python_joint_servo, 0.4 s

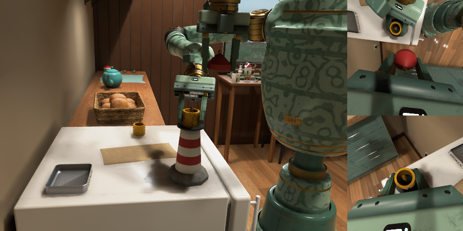R joints 79 49 -90 121 61 -53 54, 490 -90 179, 52 51 -69, 70 -71 1, 46. L joints 123 4 -108 76 151 -99 152, 473 -19 326, 0 0 -100, -83 56 -1, 55. Torso joints 387. Base. Camera 983 482 421, -58 -76 -30, -80 60 4
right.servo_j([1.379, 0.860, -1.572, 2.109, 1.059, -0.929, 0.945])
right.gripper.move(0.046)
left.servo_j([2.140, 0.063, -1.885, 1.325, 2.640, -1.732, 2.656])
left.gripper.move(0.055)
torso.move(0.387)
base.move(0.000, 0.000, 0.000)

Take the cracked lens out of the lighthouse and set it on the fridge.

right.servo_j([1.465, 0.871, -1.549, 2.141, 1.184, -0.988, 0.944])
right.gripper.move(0.042)
left.gripper.move(0.045)
